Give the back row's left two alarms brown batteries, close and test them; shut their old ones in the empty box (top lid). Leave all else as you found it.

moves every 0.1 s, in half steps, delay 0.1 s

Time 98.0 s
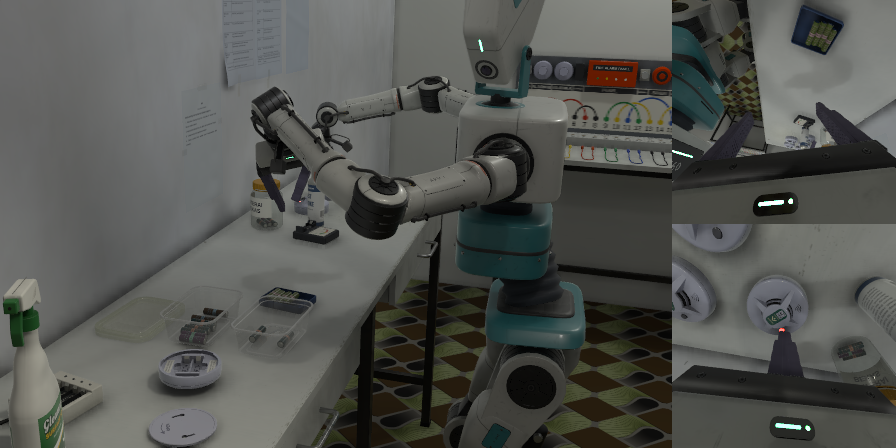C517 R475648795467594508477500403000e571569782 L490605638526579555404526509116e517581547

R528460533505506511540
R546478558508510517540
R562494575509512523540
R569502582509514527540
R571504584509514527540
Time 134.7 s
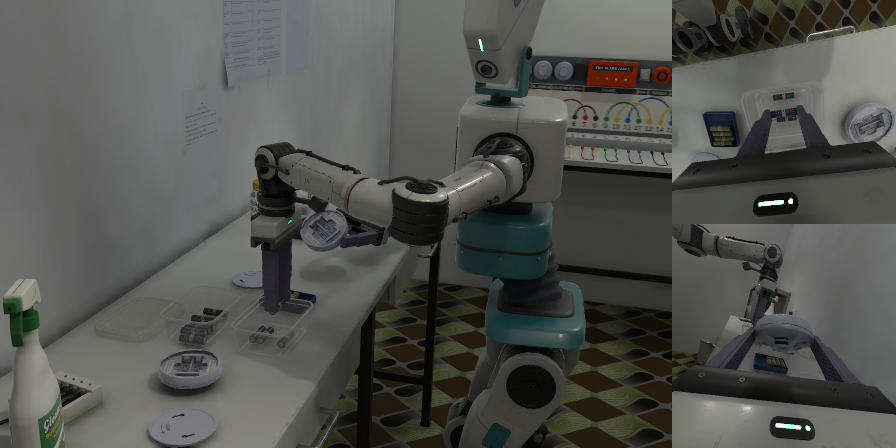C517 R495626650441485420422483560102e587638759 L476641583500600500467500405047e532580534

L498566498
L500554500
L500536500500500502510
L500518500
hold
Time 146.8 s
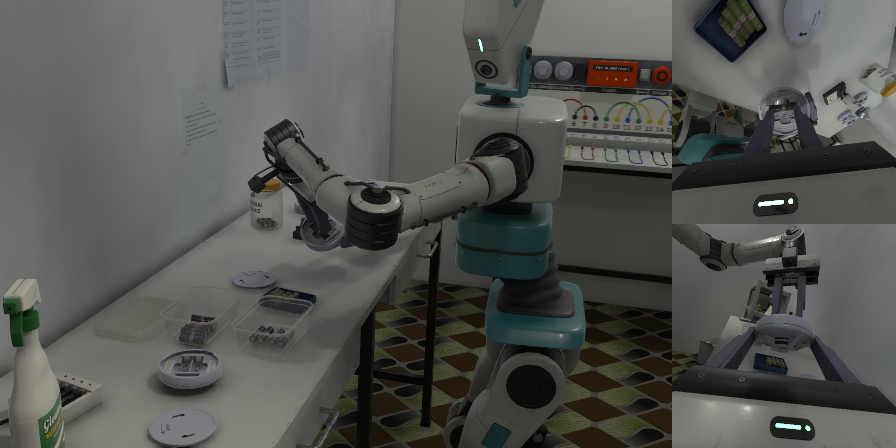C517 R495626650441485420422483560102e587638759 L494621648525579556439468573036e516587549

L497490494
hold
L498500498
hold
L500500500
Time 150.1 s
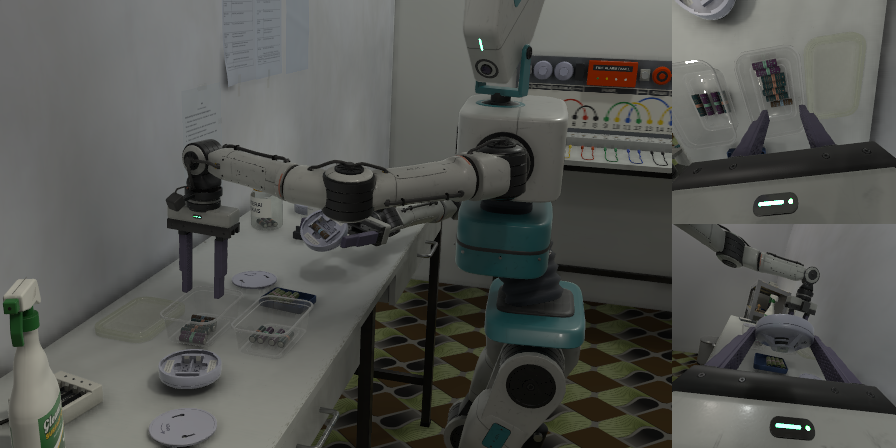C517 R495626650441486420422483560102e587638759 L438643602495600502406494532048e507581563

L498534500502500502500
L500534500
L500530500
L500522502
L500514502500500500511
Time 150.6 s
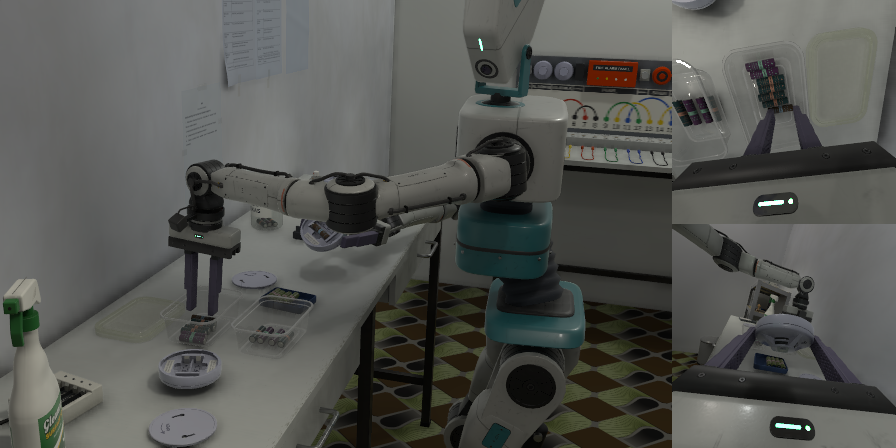C517 R495626650441486420422483560102e587638759 L438652602493600503406492532034e508585562

hold
hold
hold
hold
hold
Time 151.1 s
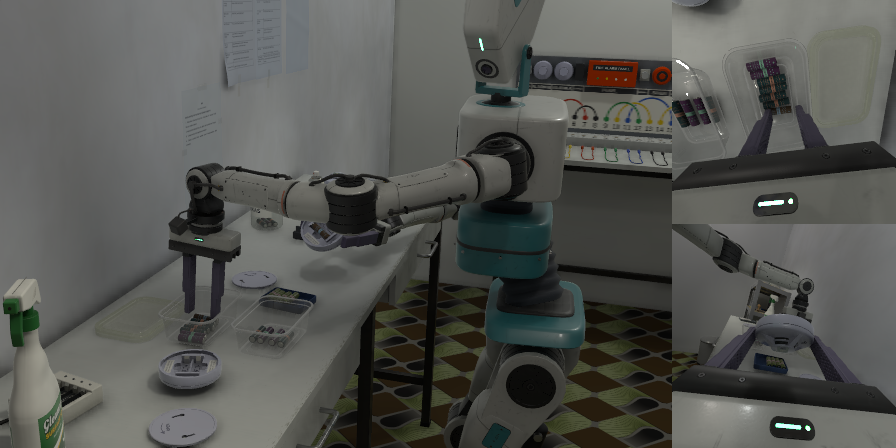C517 R496626650441485420422483560102e587638759 L438653602493600503406492532045e507586562

L500508498
L504508498
L506508497
L506508497
hold
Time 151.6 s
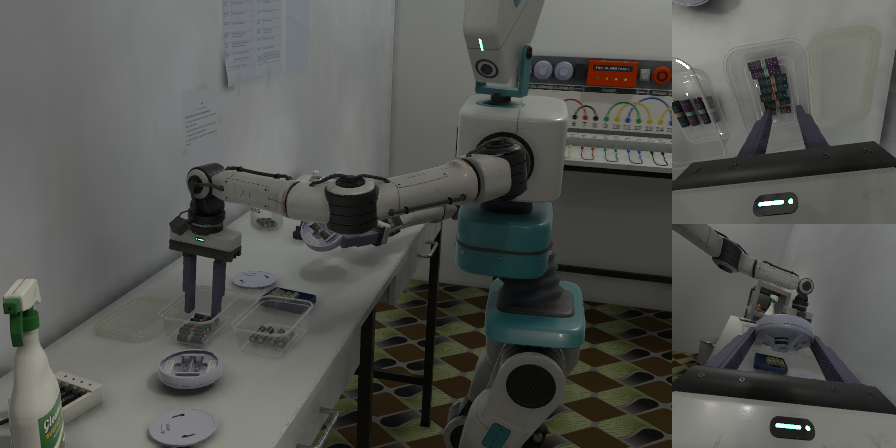C517 R496626650441485420422483560102e587638759 L438653602492600503406492532045e508586562

L504500498
L504494496500500500512
L506490497498500496500
L510492499497500492500
L510496501497500490500
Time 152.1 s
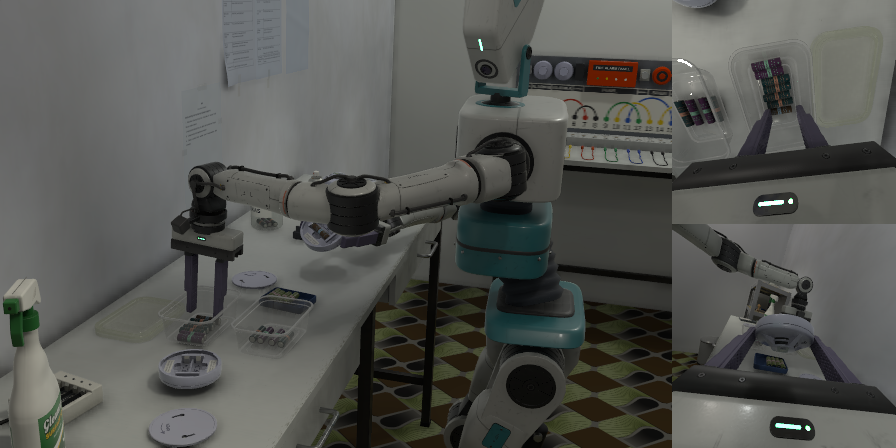C517 R496626650441485420422483560102e587638759 L440652602495600502406494532045e507585562

L508496499497500492500
L506498499
hold
L502500498
hold
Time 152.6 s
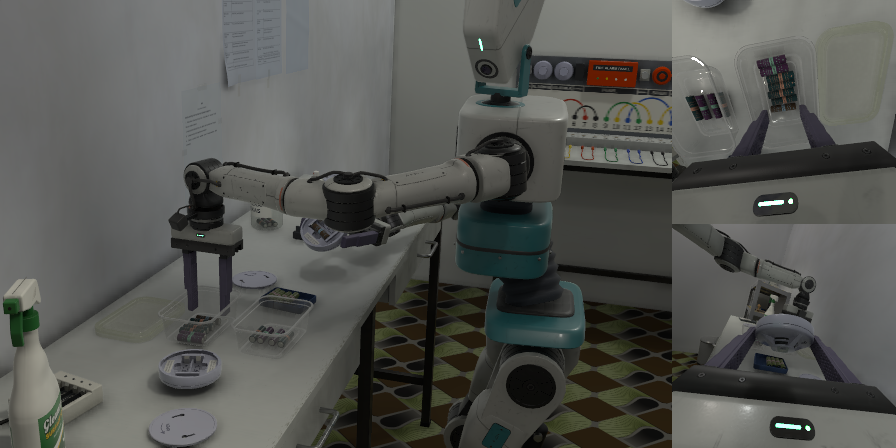C517 R496626650441485420422483560102e587638759 L441651602499600501405499532057e507585564

hold
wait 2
L500508502498502498500
L500516502
L500518502
L500510502
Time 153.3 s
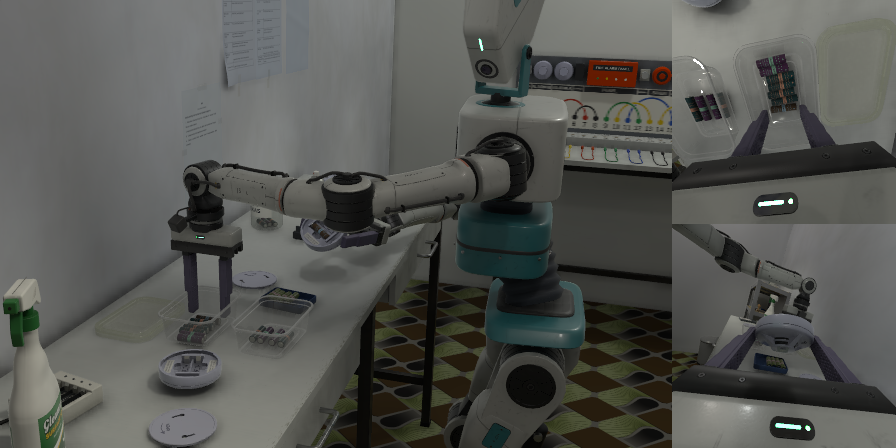C517 R495626650441486420422483560102e587638759 L441653602500600500406501533057e506585565

L500504502
L500502500500500500460
L500502500500500500460
L500500500500500500460
L500500500500500500460
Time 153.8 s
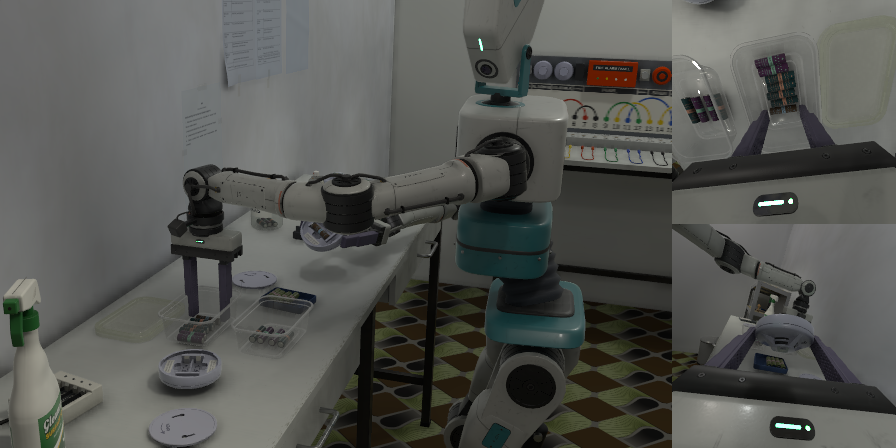C517 R495626650441485420422483560102e587638759 L441654602501600500406501533048e506586565

L500500500500500500490
L500500500500500500490
L500500500500500500490
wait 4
L500488500
L500474500
L500452500
L502438502500498500500
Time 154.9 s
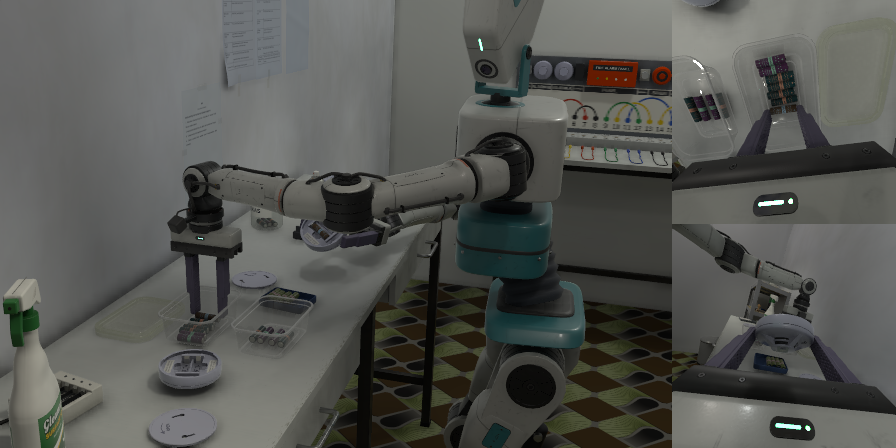C517 R495626650441485420422483560102e587638759 L441652602500600500406500533047e506585565

L509434509502486498500e500466496
L520438516507472495500e505474492
L537452528511452491500e508486483
L554466542513432487500
L563472551516418482500
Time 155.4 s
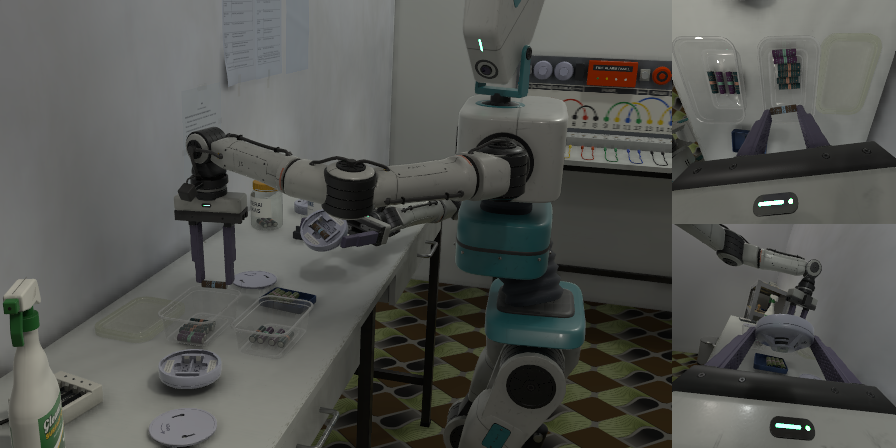C517 R496626650441485420422483560102e587638759 L446636606503600505401502513047e507579563

L566474554517412478500
L568476554513412473500
L568476554512412469500e515500476
L568476556512412465500
L568474556510414463500
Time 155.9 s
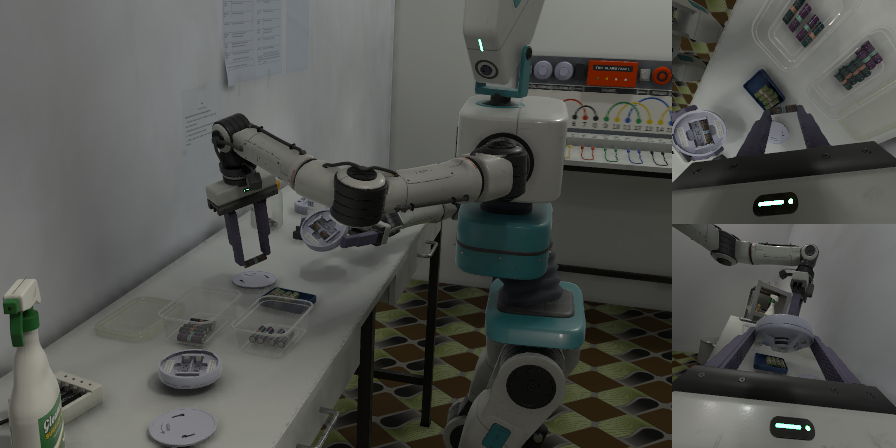C517 R495626650441485420422483560102e587638759 L463629620511597523424523439047e511580556

L568474556509416459500
L566474556507416457500
L566474556503418452500e514498479
L566472554504420450500e512492483
L563474551502428450500
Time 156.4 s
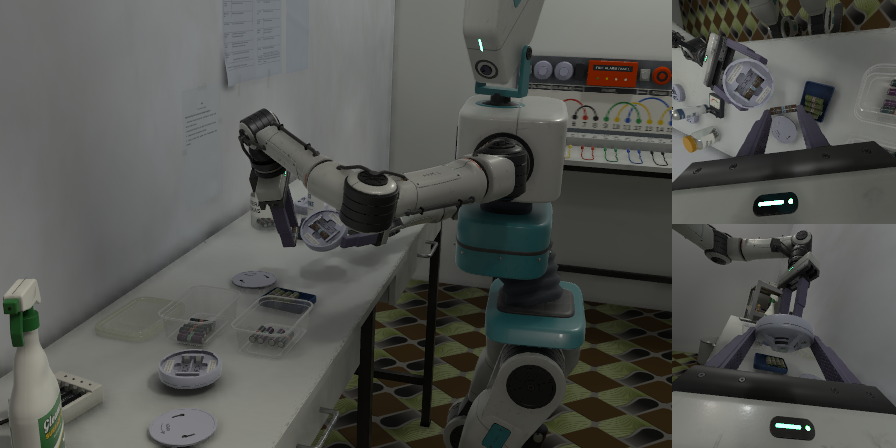C517 R495626650441485420422483560102e587638759 L481622635520588542501543410047e514580551

L555478544501438454500
L539484531500454466500
L524490519500472478500
L511496509499486488500
hold
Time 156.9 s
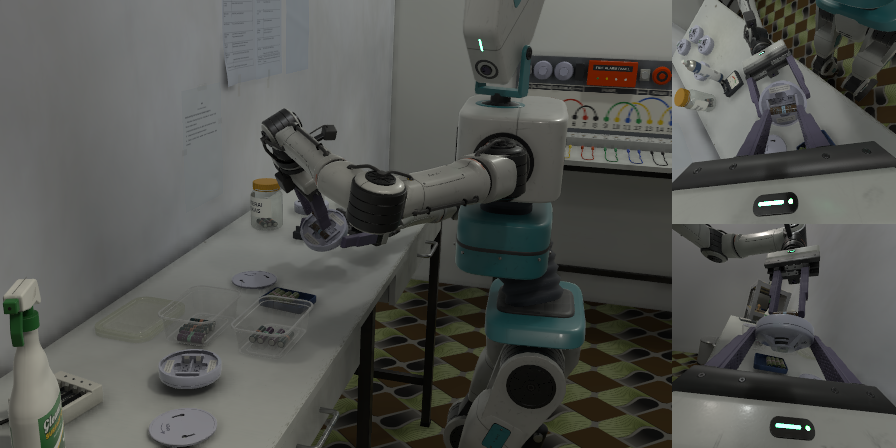C517 R496626650441485420422483560102e587638759 L494617645525580555558533425047e517580547

L500500500
hold
hold
L500500500
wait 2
L505506509
L508516515502500500500
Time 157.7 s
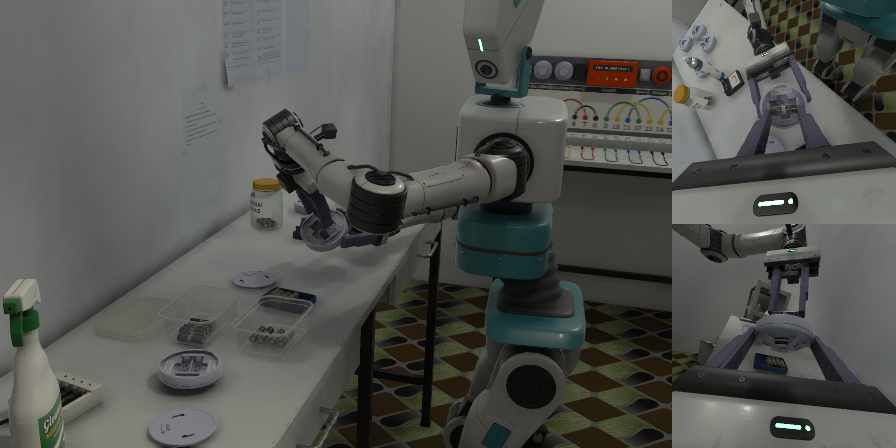C517 R495626650441485420422483560102e587638759 L494617646526580555560531426047e517580547

L510520517
L508518515
L507516513
L505514511
L503514512
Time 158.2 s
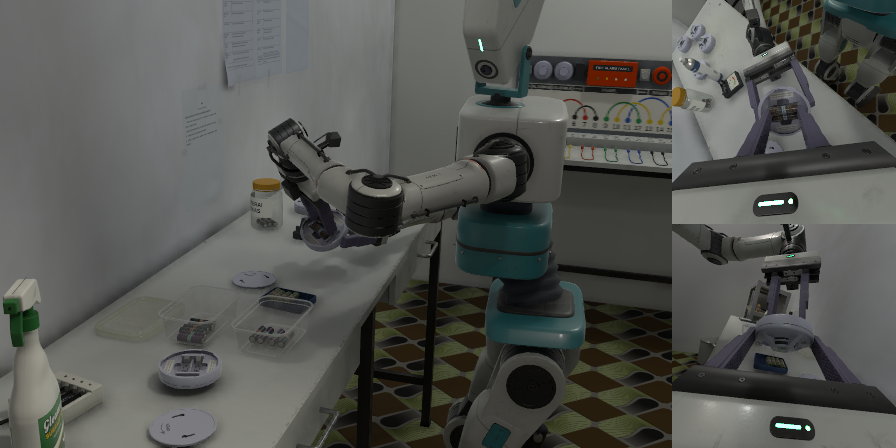C517 R495626650441485420422483560102e587638759 L497621650526579555560532427047e516582548

L500514516
L500516520
L500518518
L501510508
L502502500500498500510
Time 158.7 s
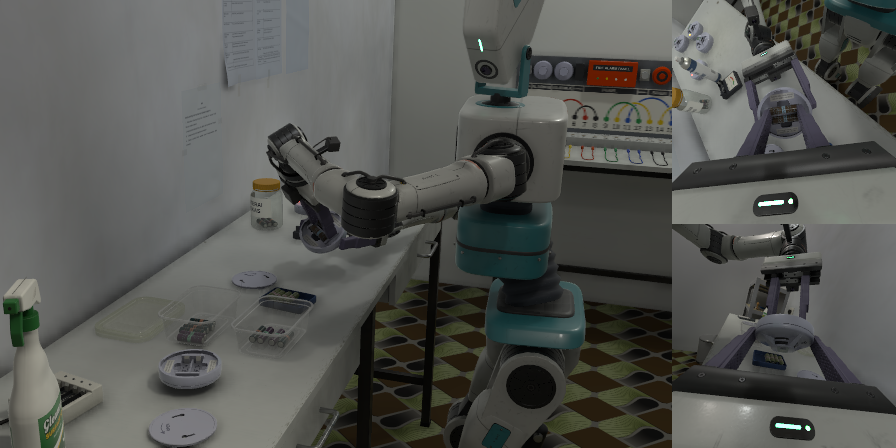C517 R495628652440487421423483561102e588638759 L497624653527579555560531426047e514583551

L503496494
L501494494
L501496494
L501498494
L499496494
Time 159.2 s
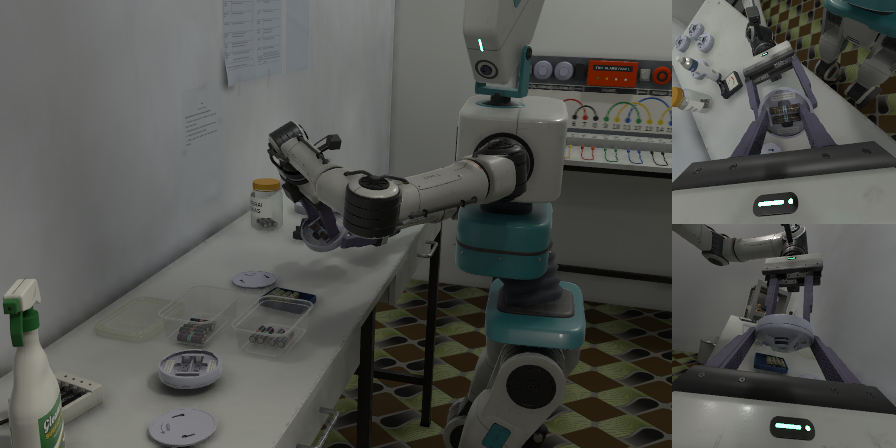C517 R496626650441486420422483560102e587638759 L497623651526579555560531427057e515582550

L499492494
L497486492
L495484489
L495490491
L496496496498502500468
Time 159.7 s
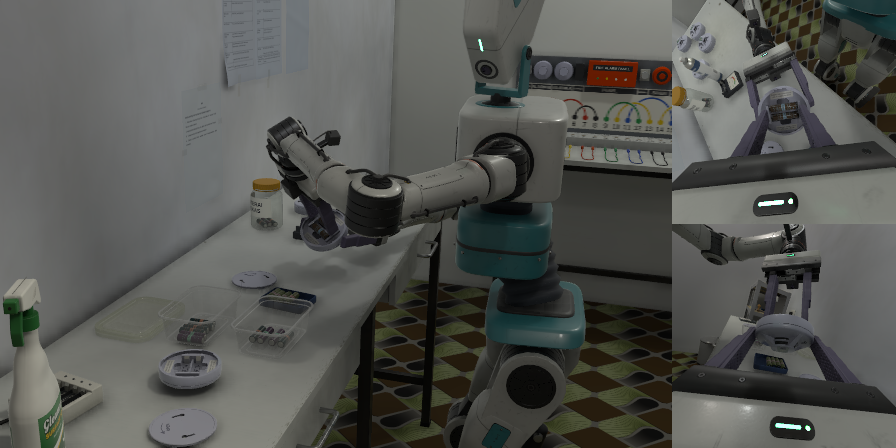C517 R495626650441485420422483560102e587638759 L496620649526579555560531427057e516581548

L498498498492504497500
L498500500491506495500
L500502502492506495500
L502504502
L502506504498502500500
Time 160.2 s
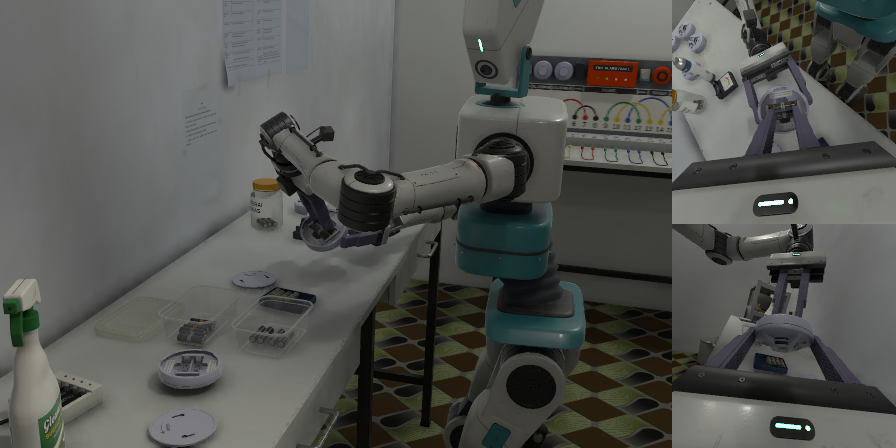C517 R495626650441486420422483560102e587638759 L496620649531581549558525423025e513581552

L503512506
L505520513500500498500
L506526517502500498500e498506504
L508530517504500496500e497510506
L510532517504500496500e500516502
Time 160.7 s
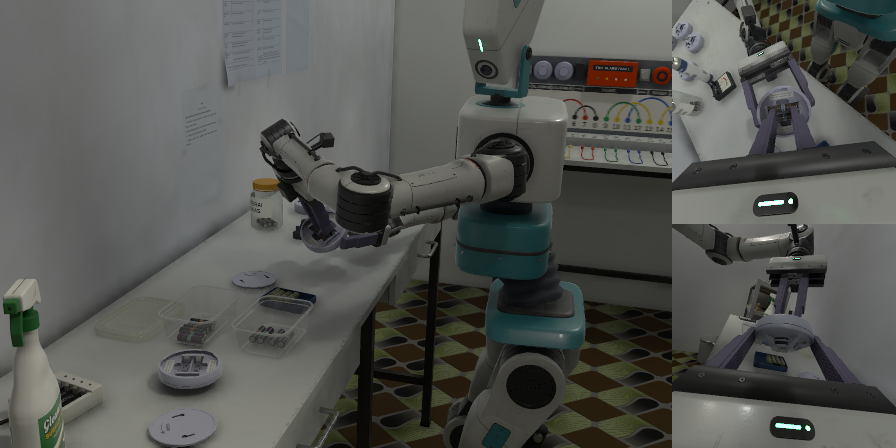C517 R495628651441486421422483561102e587638759 L496624652531581550558525423025e512582554

L511528513508496501500e510512487
L511522511513492506500e521516472
L511516507513492506500e523514470
L509512507510494503500
L509514509500500500500
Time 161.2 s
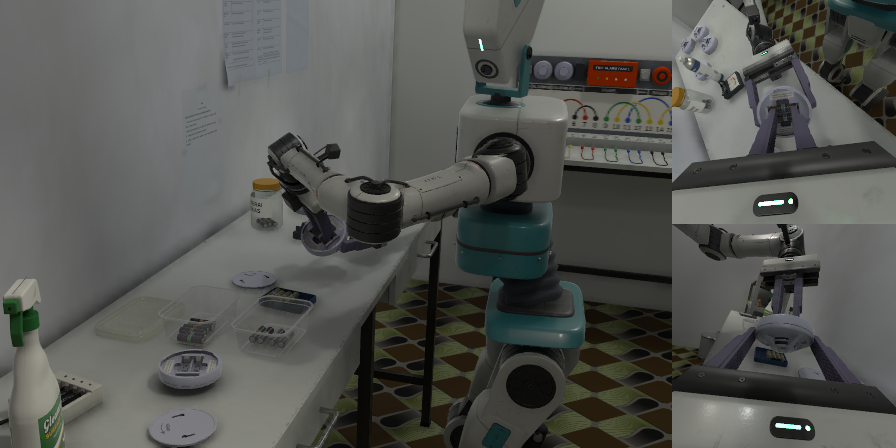C517 R496629652441489420422482560102e587637761 L497626652526576559561535429025e516584548

L509514509492504497500
L506504503492504497500
L503492494494502499500
L499482488498500502500
L496478485500498504540
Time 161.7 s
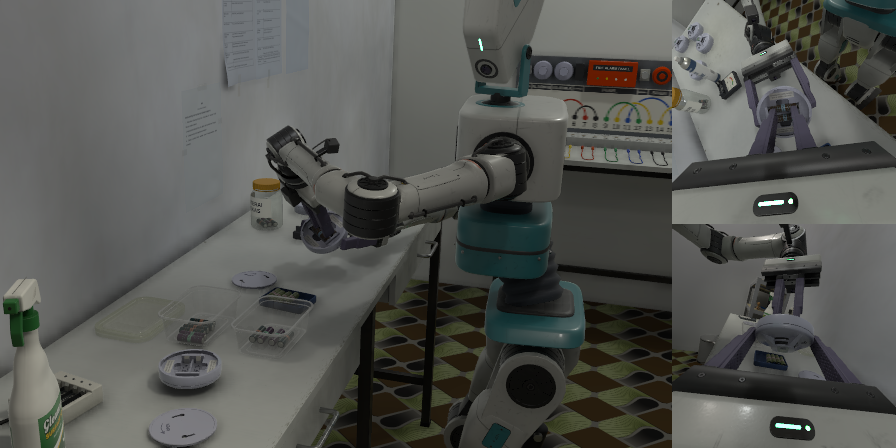C517 R496627651441486421422484561102e588638759 L497624652527579555560531426025e515583550

L494476485500498502540
L496478485500500500540
L495480487500500500540
L493484489500500500540
L497490494500500500540
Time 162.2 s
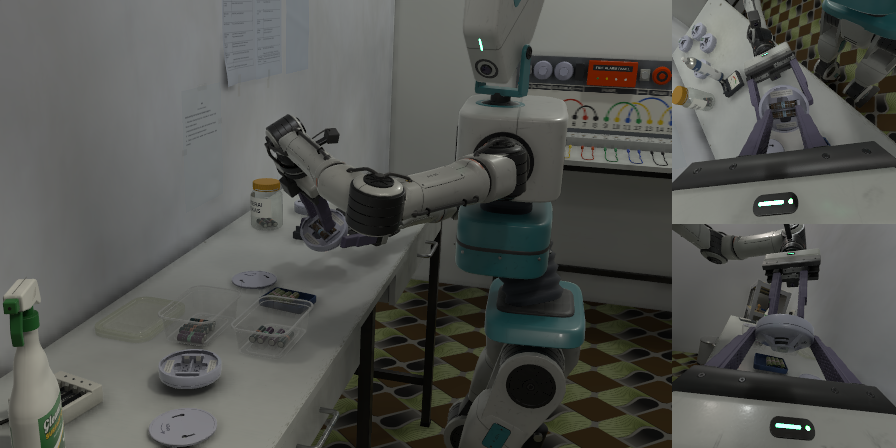C517 R495626650441485420422483560102e587638759 L495619648526579555560532427053e517581548

L498496498500500500540
L500500500500500500540
L500500500500500500540
L500500500500500500540
L500500500500500500527
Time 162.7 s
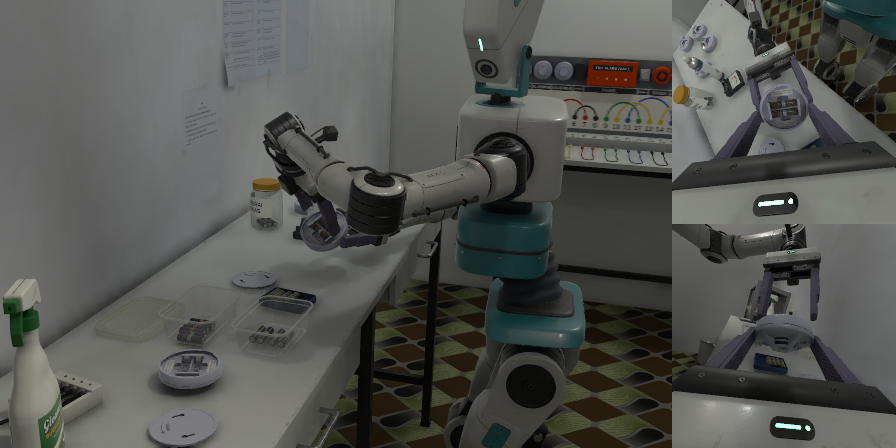C517 R495626650441485420422483560102e587638759 L495618647526579555560532427100e517580548

hold
hold
L480508500491502505500
L456522501483504512500
L432550512472506519500
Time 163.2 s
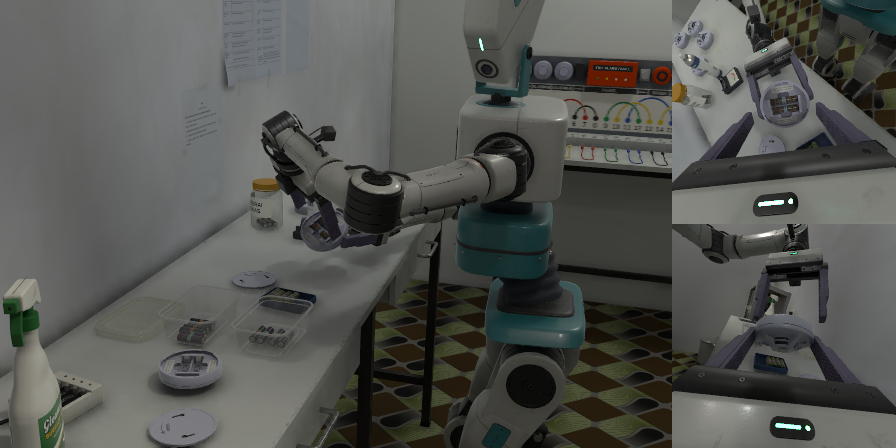C517 R496626650441486420422483560102e587638759 L492619647524582552559530425116e516580549

L417576525463508522500e446488588
L410588530459510526500e445488609
L410588530457512525500e455492616
L414582527459510524500
L423570524463508522500
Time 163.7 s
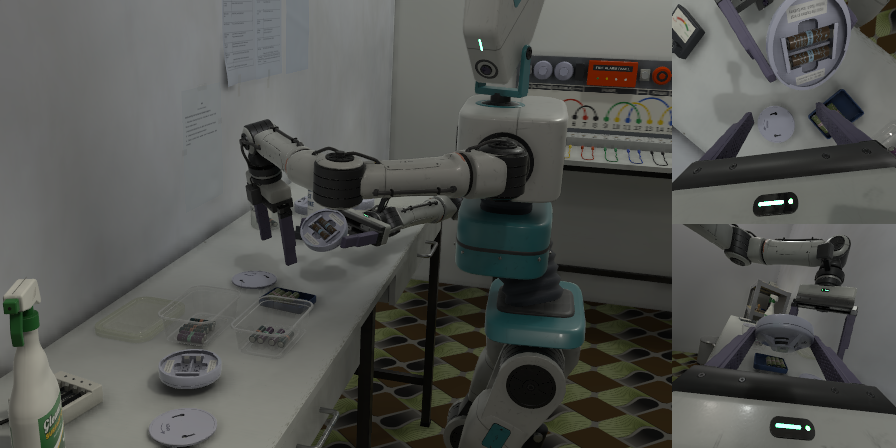C517 R495626650441485420422483560102e587638759 L470640654510598518547511412116e502578573

L444550518474506517500
L465530510483504512500
L483516504
L494506501
hold
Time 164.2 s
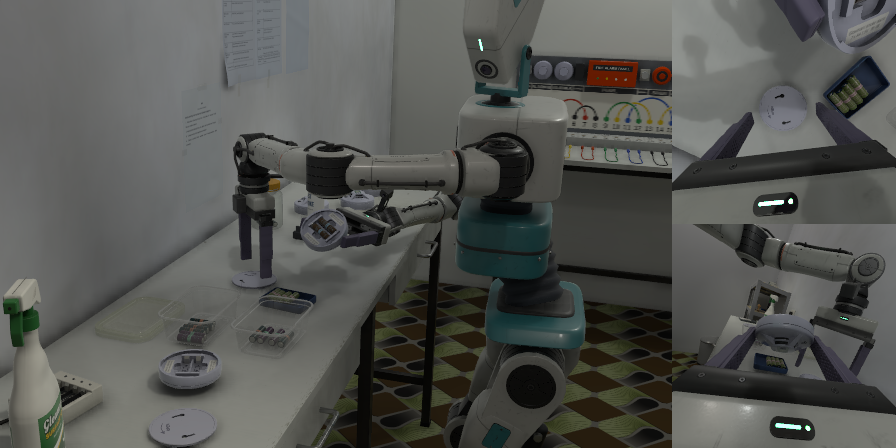C517 R496626650441485420422483560102e587638759 L459650657500600500542500409116e499579593

hold
hold
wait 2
L500508502
L498518502
L498526502
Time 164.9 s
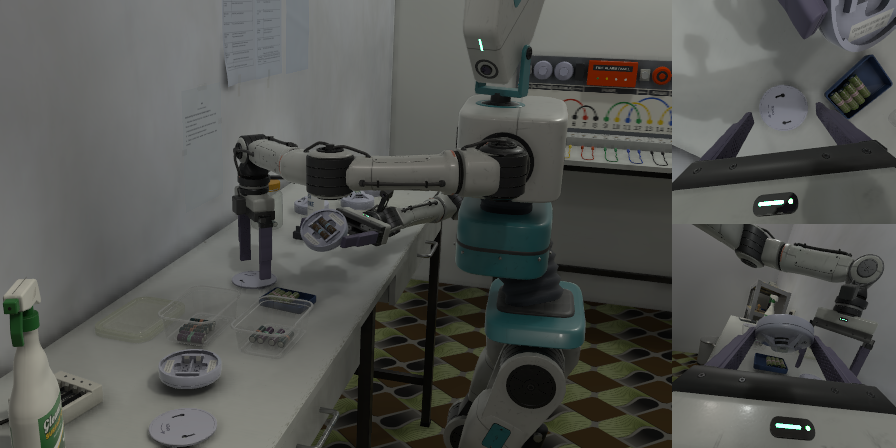C517 R496626650441486420422483560102e587638759 L459651657500600500542500409116e499579593

L498526502
L500522502
L500514500500500500460
L500508500500500500460
L500502500500500500460
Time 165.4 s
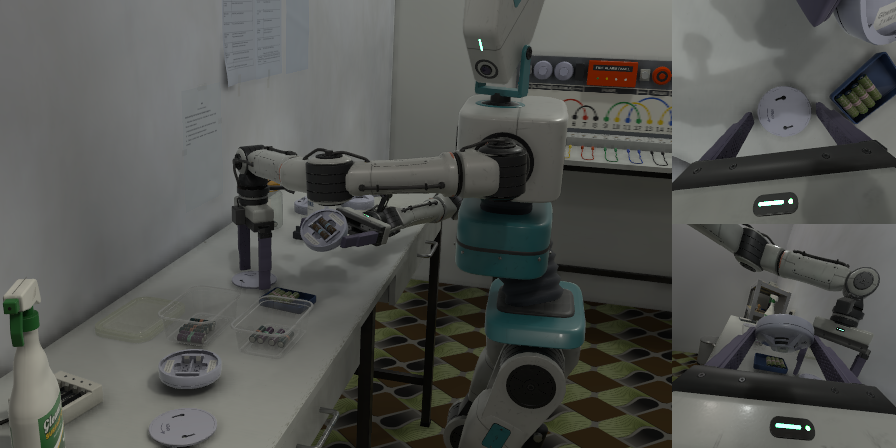C517 R495626650441486420422483560102e587638759 L458656657500600500542500409116e499582594

L500500500
L500500500500500500460
L500500500500500500490
L500500500500500500490
L500500500500500500490
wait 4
L500490500
L500478500
L500458500
